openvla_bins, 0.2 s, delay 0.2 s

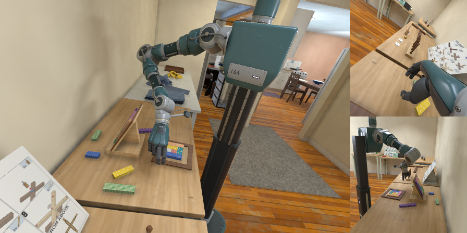R -55 169 672, -9 92 37, -5 37 -93, 41, tips 15 18 124, 24 75 125, 6 75 125, -10 40 66, -21 39 60. Base. Camera 577, 16 -88 -44

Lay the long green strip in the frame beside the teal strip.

102 129 112 132 127 124 109 128 128 128 128 128 128 128 128 128 128 128 128 128 128 128 128 128 128
